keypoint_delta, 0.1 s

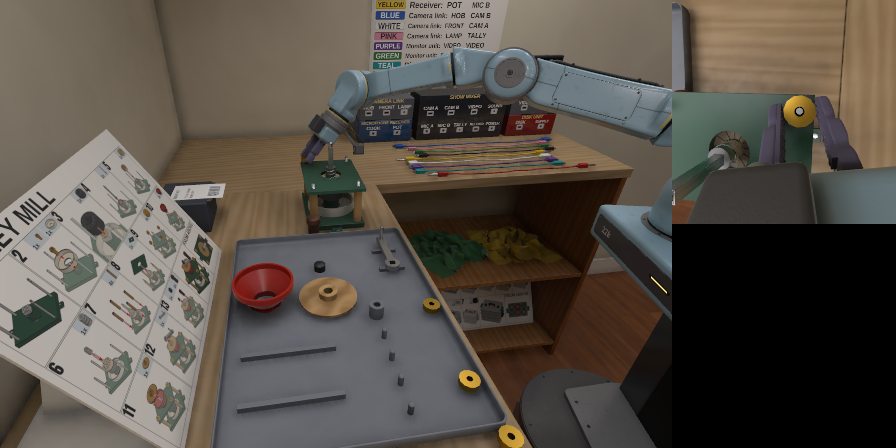R -63 331 890, -58 79 -22, -35 0 94, 27. Camera 451, 0 50 86, 100 0 0

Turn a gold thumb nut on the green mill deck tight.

R500500500498500505502500494
